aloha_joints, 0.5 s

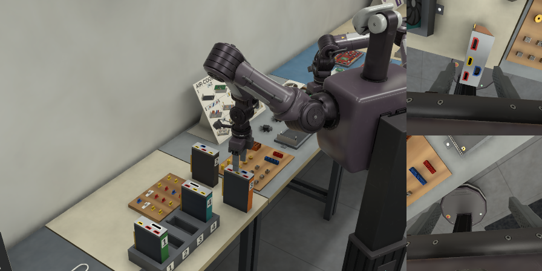R joints 112 36 -115 104 -74 14 156, 476 -159 239, 0 0 -100, 0 -100 0, 110. L joints -22 131 2 139 -46 7 10, 313 302 200, -1 0 -100, 63 -77 -1, 60. Torso joints 845. Base. Camera -930 1028 1221, 77 -36 -53, -42 -91 0
[-0.392, 2.283, 0.029, 2.422, -0.805, 0.131, 0.176, 0.54, 1.952, 0.629, -2.008, 1.815, -1.298, 0.245, 2.724, 1.00, 0.845, 0.000, 0.000, 0.000]

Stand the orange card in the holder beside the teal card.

[-0.466, 2.293, 0.035, 2.404, -0.761, 0.086, -0.005, 0.54, 1.952, 0.629, -2.008, 1.816, -1.298, 0.245, 2.724, 1.00, 0.845, 0.000, 0.000, 0.000]
